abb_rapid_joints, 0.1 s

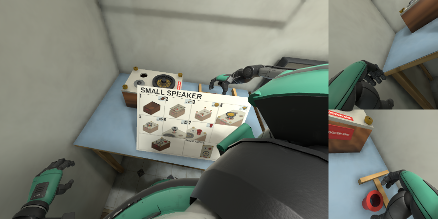R joints 89 111 -111 97 93 -28 -8, 337 -611 91, -1 0 -100, 99 -16 -1, 71, tips 15 4 124, 24 89 125, 6 90 125, -10 40 66, -22 39 60. L joints -31 35 -8 128 14 -24 10, 370 167 39, 39 -15 -91, -84 35 -41, 46, tips 15 -17 124, 21 -77 125, 4 -77 125, -13 -77 121, -27 -79 109. Torso joints 298. Base. Head -35 48. Camera 96 -56 569, 49 -38 -79, -57 -82 4
T_ROB_R: MoveAbsJ [89.0,110.6,-111.4,97.2,93.0,-27.6,-7.8], vmax, fine, tool0;
T_ROB_R: g_MoveTo 71.1;
T_ROB_R: Set_thumb [15.0,3.8,124.4];
T_ROB_R: Set_index [23.7,89.5,125.3];
T_ROB_R: Set_middle [6.2,90.3,125.1];
T_ROB_R: Set_ring [-9.9,40.2,66.2];
T_ROB_R: Set_little [-21.7,38.8,60.0];
T_ROB_L: MoveAbsJ [-31.2,35.2,-7.5,128.0,14.0,-23.6,10.2], vmax, fine, tool0;
T_ROB_L: g_MoveTo 45.5;
T_ROB_L: Set_thumb [15.2,-16.8,124.2];
T_ROB_L: Set_index [21.1,-77.3,124.9];
T_ROB_L: Set_middle [3.9,-77.2,125.5];
T_ROB_L: Set_ring [-12.6,-77.2,121.5];
T_ROB_L: Set_little [-27.3,-79.3,109.4];
Set_torso [298.0];
Set_base [0.0,0.0,0.0];
Set_head [-35.0,48.1];

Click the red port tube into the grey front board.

T_ROB_R: MoveAbsJ [88.8,109.8,-112.6,96.6,93.1,-25.7,-7.8], vmax, fine, tool0;
T_ROB_R: g_MoveTo 53.9;
T_ROB_R: Set_thumb [16.0,18.8,124.4];
T_ROB_R: Set_index [23.7,81.5,126.3];
T_ROB_R: Set_middle [6.2,83.3,125.1];
T_ROB_R: Set_ring [-9.9,40.2,64.2];
T_ROB_R: Set_little [-20.7,39.8,58.0];
T_ROB_L: g_MoveTo 45.8;
T_ROB_L: Set_thumb [15.2,-16.6,124.2];
T_ROB_L: Set_index [21.2,-78.0,125.7];
T_ROB_L: Set_middle [4.4,-77.6,125.4];
T_ROB_L: Set_ring [-12.6,-77.3,121.4];
T_ROB_L: Set_little [-27.8,-79.0,109.0];
Set_base [0.2,0.1,0.0];
